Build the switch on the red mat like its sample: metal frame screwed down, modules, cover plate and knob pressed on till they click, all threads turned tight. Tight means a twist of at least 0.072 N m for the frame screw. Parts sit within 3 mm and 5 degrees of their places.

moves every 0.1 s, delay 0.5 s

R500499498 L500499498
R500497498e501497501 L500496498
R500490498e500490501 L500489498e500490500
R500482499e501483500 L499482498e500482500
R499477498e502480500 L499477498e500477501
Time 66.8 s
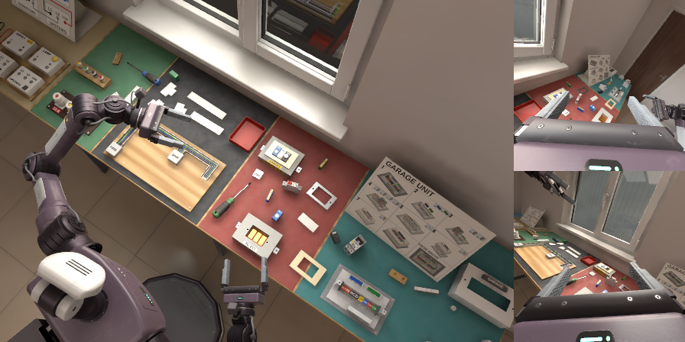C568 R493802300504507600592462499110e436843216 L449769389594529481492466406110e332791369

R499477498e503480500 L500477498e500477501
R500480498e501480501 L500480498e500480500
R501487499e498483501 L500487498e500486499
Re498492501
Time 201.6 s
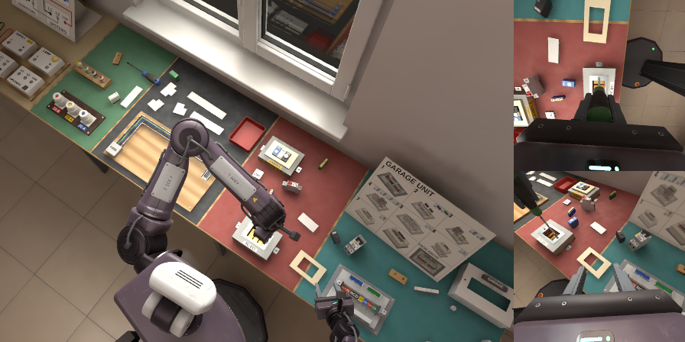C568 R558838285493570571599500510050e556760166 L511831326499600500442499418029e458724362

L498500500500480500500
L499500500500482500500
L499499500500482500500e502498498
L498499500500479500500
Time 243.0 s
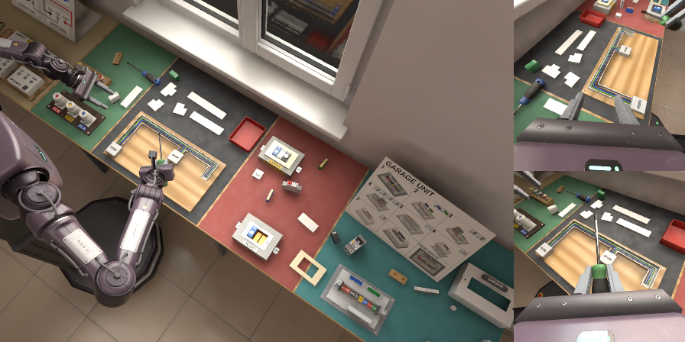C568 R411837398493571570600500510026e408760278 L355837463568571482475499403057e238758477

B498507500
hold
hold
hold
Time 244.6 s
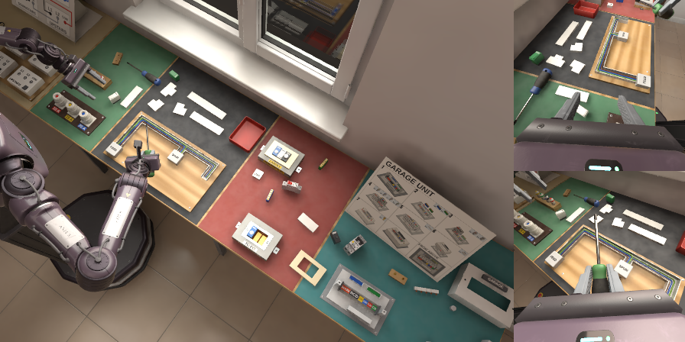C568 R401837404493571570600500509026e398760286 L345842475563571470458500409074e231759487

L498506507500507500500
L498503504500504500500
L499502502
L499501501501501500500
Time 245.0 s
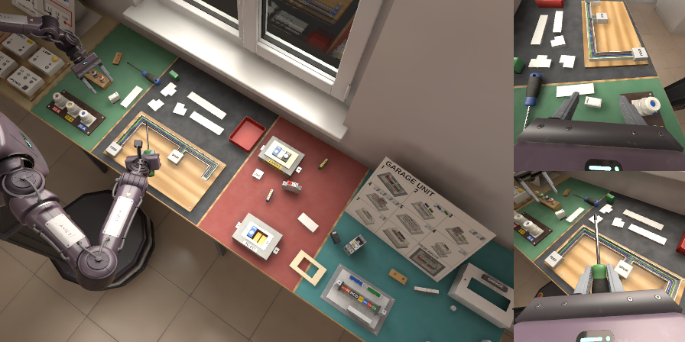C568 R401838405493571570600500510026e398760286 L344851487548573450428500431074e247760494

hold
hold
hold
L504506495500499501496
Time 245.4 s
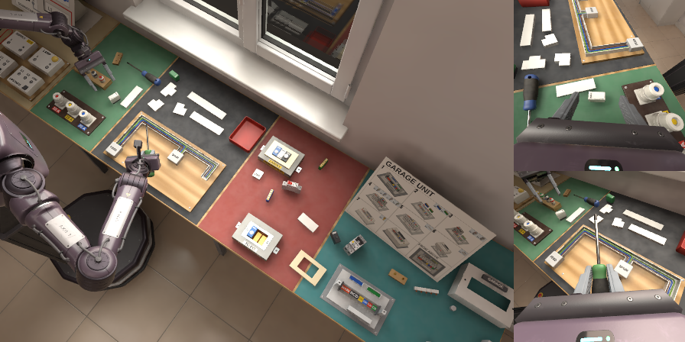C568 R401837405493571570600500510026e398760286 L343854490542572445421500439074e256761496

L508513490500498501490
L511521487500497500500
L511526488500496500500
L507523492
L501517497
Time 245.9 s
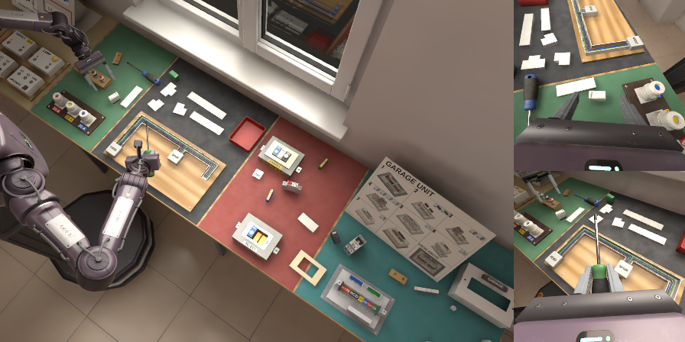C568 R401838405493571570600500510026e398760286 L343854491542573446420501440074e256761496

L499509500
L499502500
hold
L499499499500500500460
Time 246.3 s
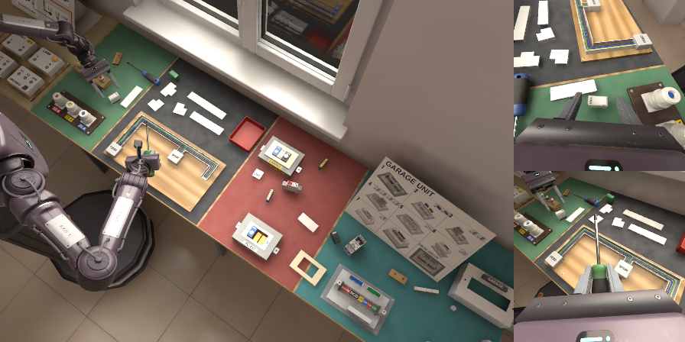C568 R401838405493571570600500510026e398760286 L348863486543573447423499437064e260765496

L499499499500500500460
L499499499500500500460
L499499499500500500460
L499499499500500500460
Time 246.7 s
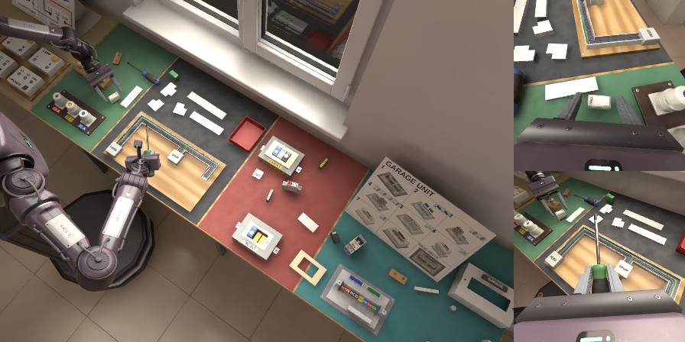C568 R401837405493571570600500510026e398760286 L348868485543573447423500436064e262768496

L499499500500500500490
L499499500500500500490
L500499499500500500490
hold
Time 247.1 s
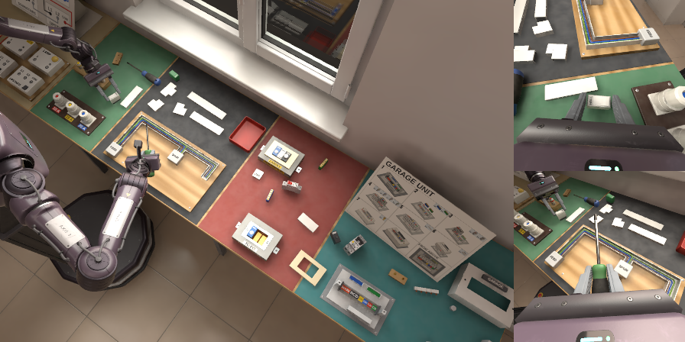C568 R401838405493571570600500510026e398760286 L348868485543573447423499436043e262768496

hold
hold
hold
hold
R507501496499503500500 L499492500
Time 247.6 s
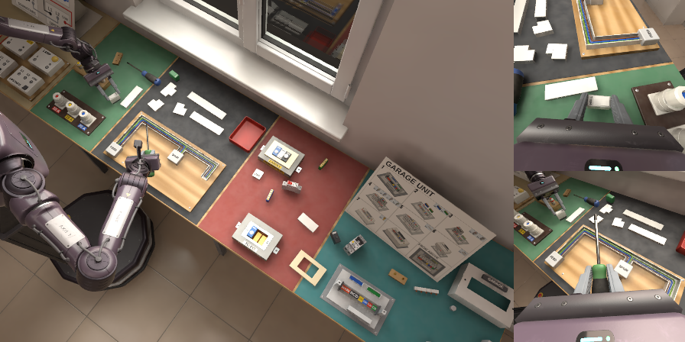C568 R401838405493571570600500510026e398760286 L349868485543573447423499436042e262768496

R516503492498506501500 L499483500e497490501
R526505486497508501500 L499473499e494486502
R536507482496511501500 L499465498500499499500
R543509480495514502500 L498459494500495499500
R547510478494516502500 L496457489500489500500
R549511476493517502500 L494465481500478500500
R550511475493517502500 L493476474500470500500
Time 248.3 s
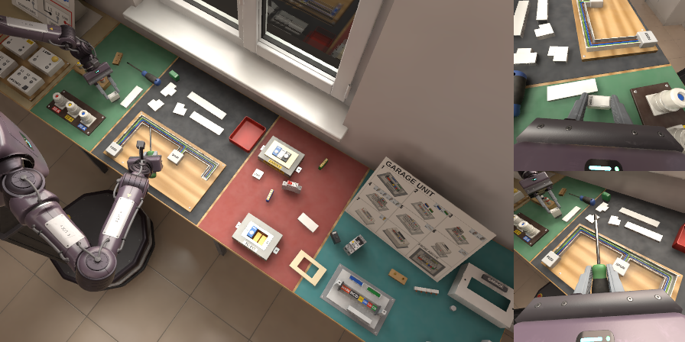C568 R406839402497572569600501504026e397759285 L348863485543573447423499436042e260764496

R549511476494517502500 L493482474500470499500
R549513476493517502500 L494486478499475499500
R550515476493516502500 L496490485499482499500
R550514478494516502500 L497494491500489499500
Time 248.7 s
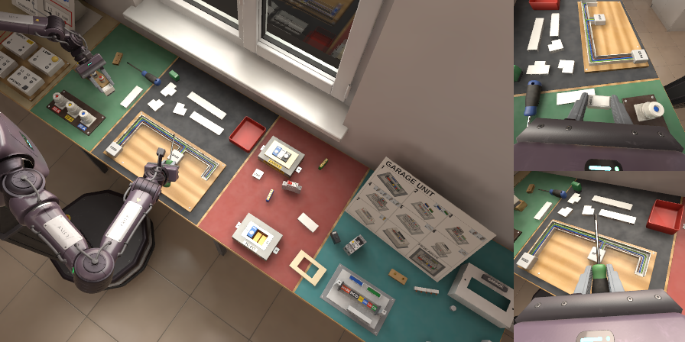C568 R426843393509578562598503482026e397759285 L348846482550573454432500426042e243759493

R549515477493517502500 L498497495500495500500
R546516477493516502500 L498499498500498500500
R538520481495513501500e514509522
R529526485496510501500
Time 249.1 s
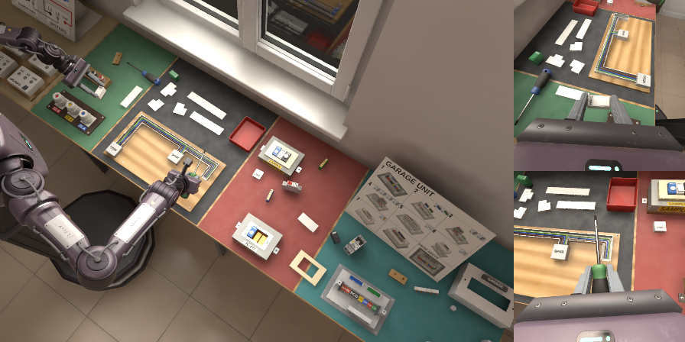C568 R445848384519584551591504459026e399760287 L345839473564573476465500406042e231759486

R517529491497506500500
R506530496499503500500
R500524498
R498516499
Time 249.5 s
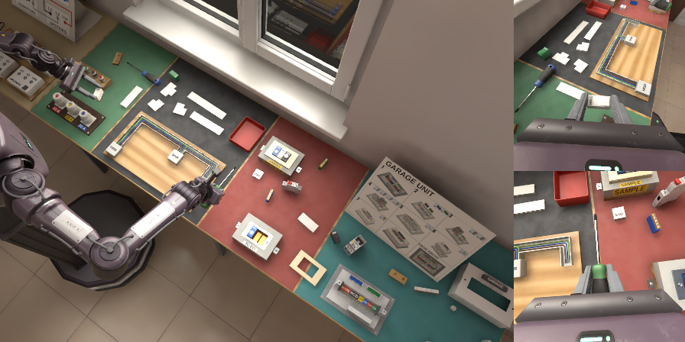C568 R468856374527589537578502438026e405765294 L345838470567573484476500403042e228758484

R498507500500500499500
hold
hold
hold
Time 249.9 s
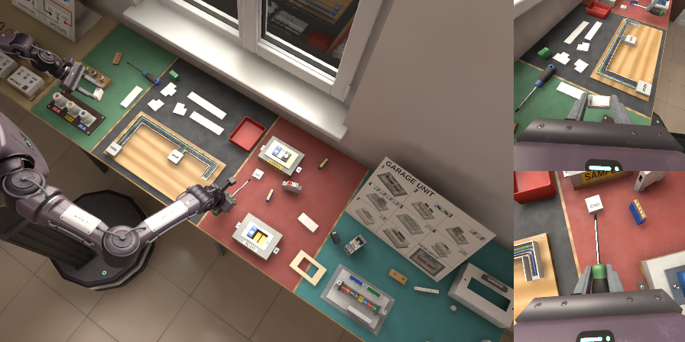C568 R477869370529591530571501430026e409769302 L344838470567573484476500403042e228758484

hold
hold
hold
R499498500
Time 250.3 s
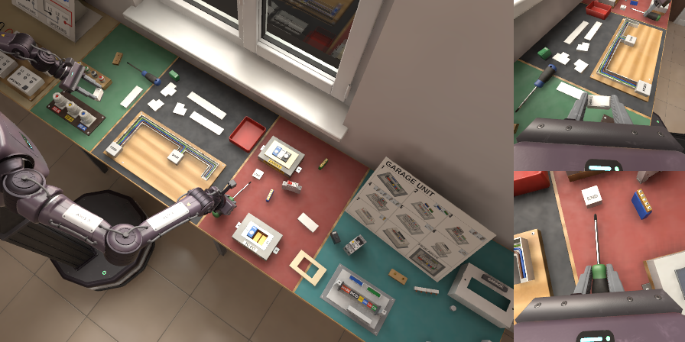C568 R477873369530591530571500430026e409771304 L344838470567573484476500403042e228758484

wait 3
R499500500
R499502500
R499503500
R499503500
R499503500
R499503500
R499502499
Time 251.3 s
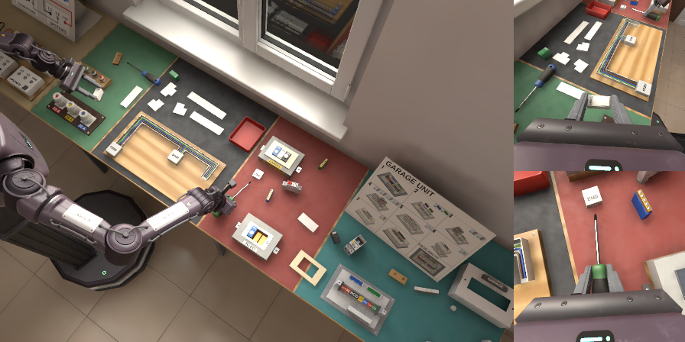C568 R477874370530591530571500430026e409771304 L344838470567573484476500403042e228758484

hold
hold
hold
R499501499500500500524
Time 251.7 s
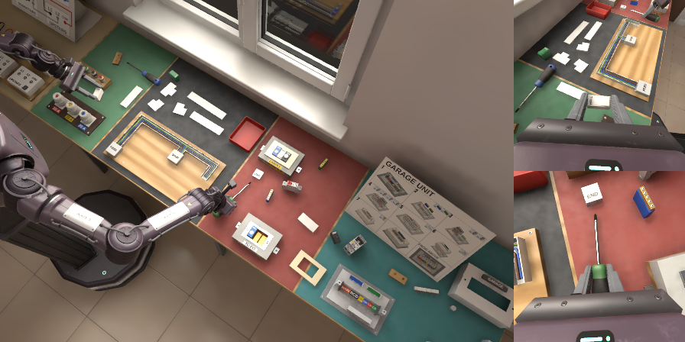C568 R477875370530591530571500430026e409772305 L344838470567573484476500403042e228758484

hold
hold
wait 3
R498494500
R498487500
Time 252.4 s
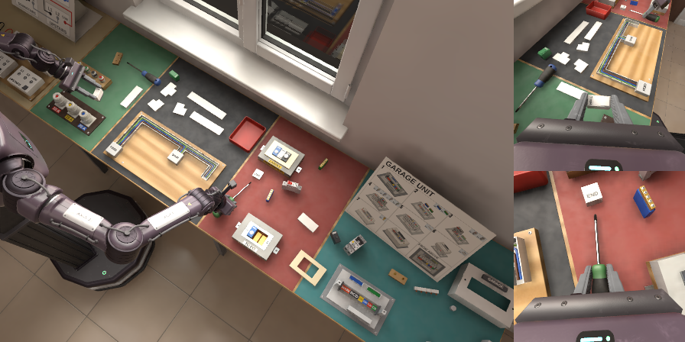C568 R477876370530591530571500430029e409773305 L344838470567573484476500403042e228758484

R497477500
R495467502500498500500
R485464507502495499500
R469469514504490499500
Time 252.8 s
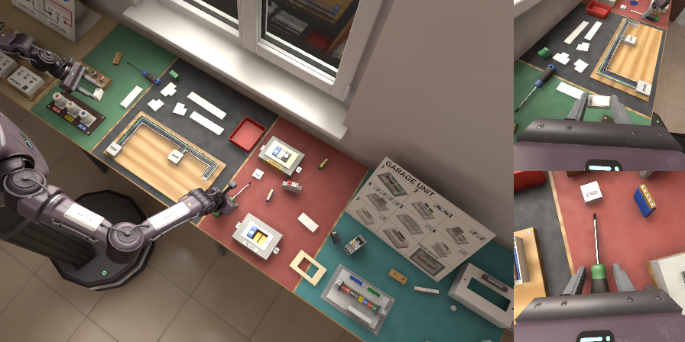C568 R477876370530591530571500430050e409773305 L344838470567573483476500403042e228758484

R457474519505486498500
R453476522506484498500
R452480523507484498500
R452482523507484498500
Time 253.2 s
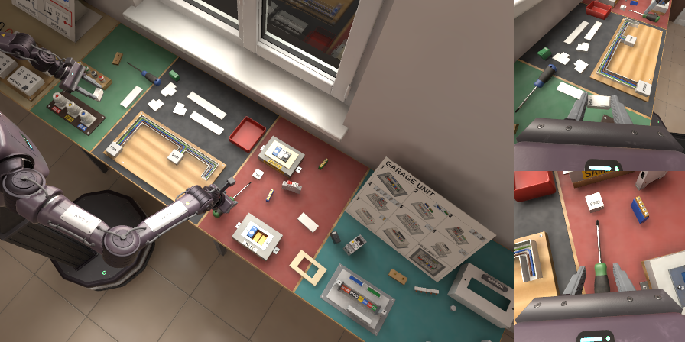C568 R476867370529591531572500431050e408769301 L344838470567573484476500403042e228758484

R451482522506484498500
R451482522506484498500
R450484523507484498500
R449486523507483499500
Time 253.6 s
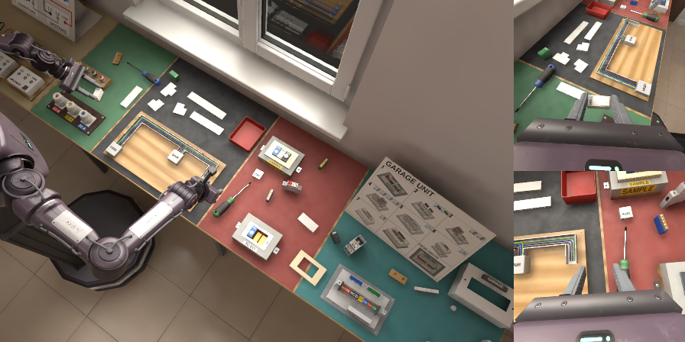C568 R457853379524586544586503448050e402762290 L344838470567573484476500403042e228758484

R449487522506483499500
R450488521506484498500
R454490519506485498500
R460491516506487498500
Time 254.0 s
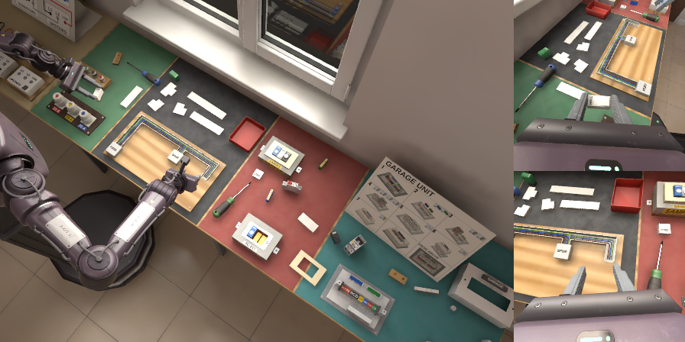C568 R438847388516582555595503468050e399760286 L344838470567573483476500403042e228758484

R470493513505490499500
R479495508503493500500
R487497505501496500500
hold
